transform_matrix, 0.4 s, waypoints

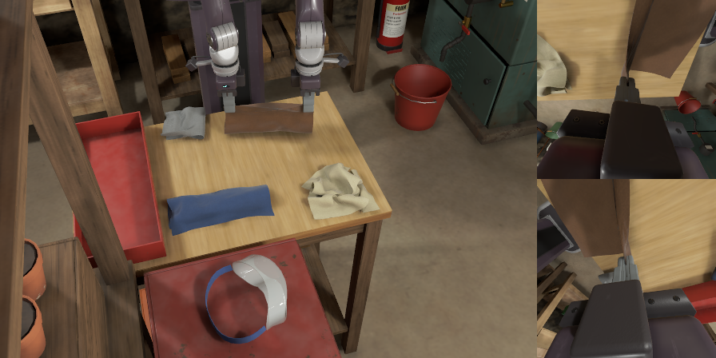R 439 -97 902, -1 0 -100, 98 -21 -1, 2. L 496 107 902, 0 0 -100, -98 21 0, 2. Base. Camera 1597 -250 1874, -66 14 -74, 24 97 -3
right matrix: 0.210 0.978 -0.007 0.439 0.978 -0.210 0.000 -0.097 -0.001 -0.007 -1.000 0.902; gripper: 0.002
left matrix: -0.212 -0.977 -0.004 0.496 -0.977 0.212 0.004 0.107 -0.003 0.005 -1.000 0.902; gripper: 0.002
base: 0.000 0.000 0.000

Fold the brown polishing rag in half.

right matrix: 0.211 0.977 -0.005 0.413 0.977 -0.211 0.000 -0.091 -0.001 -0.005 -1.000 0.886; gripper: 0.001
left matrix: -0.212 -0.977 -0.002 0.470 -0.977 0.212 0.004 0.113 -0.004 0.003 -1.000 0.885; gripper: 0.000
